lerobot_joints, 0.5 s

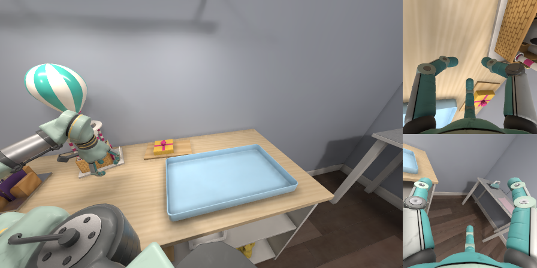R joints 7 48 69 138 -120 106 -120, 347 -428 298, 94 31 -13, 31 -95 1, 142, tips 0 -82 147, 71 41 147, -71 41 147. L joints 93 130 -82 119 -134 109 59, 127 656 95, 13 25 -96, -28 94 21, 52, tips 0 34 147, 29 -17 147, -29 -17 147. Torso joints 252. Base. Head 43 31. Camera 91 60 511, 63 58 -52, 68 -74 0
{"right_j1.pos": 6.6, "right_j2.pos": 47.5, "right_j3.pos": 69.0, "right_j4.pos": 137.8, "right_j5.pos": -120.2, "right_j6.pos": 106.5, "right_j7.pos": -120.3, "right_grip.pos": 100, "right_thumb_x.pos": 0.0, "right_thumb_y.pos": -81.8, "right_thumb_z.pos": 146.7, "right_index_x.pos": 70.7, "right_index_y.pos": 40.8, "right_index_z.pos": 146.7, "right_middle_x.pos": -70.7, "right_middle_y.pos": 40.8, "right_middle_z.pos": 146.7, "left_j1.pos": 92.7, "left_j2.pos": 129.8, "left_j3.pos": -81.6, "left_j4.pos": 118.8, "left_j5.pos": -134.3, "left_j6.pos": 108.8, "left_j7.pos": 58.5, "left_grip.pos": 36, "left_thumb_x.pos": 0.0, "left_thumb_y.pos": 33.7, "left_thumb_z.pos": 146.9, "left_index_x.pos": 29.3, "left_index_y.pos": -16.8, "left_index_z.pos": 146.6, "left_middle_x.pos": -29.2, "left_middle_y.pos": -17.2, "left_middle_z.pos": 146.6, "t1.pos": 251.7, "forward.pos": 0.0, "left.pos": 0.0, "turn_left.pos": 0.0, "pan.pos": 42.6, "tilt.pos": 31.0}

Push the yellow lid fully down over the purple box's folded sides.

{"right_j1.pos": 6.6, "right_j2.pos": 47.6, "right_j3.pos": 69.8, "right_j4.pos": 138.3, "right_j5.pos": -119.8, "right_j6.pos": 106.9, "right_j7.pos": -120.1, "right_grip.pos": 100, "right_thumb_x.pos": 0.0, "right_thumb_y.pos": -81.8, "right_thumb_z.pos": 146.7, "right_index_x.pos": 70.7, "right_index_y.pos": 40.8, "right_index_z.pos": 146.8, "right_middle_x.pos": -70.7, "right_middle_y.pos": 40.8, "right_middle_z.pos": 146.8, "left_j1.pos": 93.0, "left_j2.pos": 130.4, "left_j3.pos": -81.7, "left_j4.pos": 118.7, "left_j5.pos": -134.0, "left_j6.pos": 108.5, "left_j7.pos": 58.0, "left_grip.pos": 36, "left_thumb_x.pos": 0.0, "left_thumb_y.pos": 33.8, "left_thumb_z.pos": 146.8, "left_index_x.pos": 29.4, "left_index_y.pos": -16.8, "left_index_z.pos": 146.5, "left_middle_x.pos": -29.3, "left_middle_y.pos": -17.4, "left_middle_z.pos": 146.5, "t1.pos": 251.7, "forward.pos": 40.8, "left.pos": -26.0, "turn_left.pos": -2.8, "pan.pos": 42.6, "tilt.pos": 31.0}
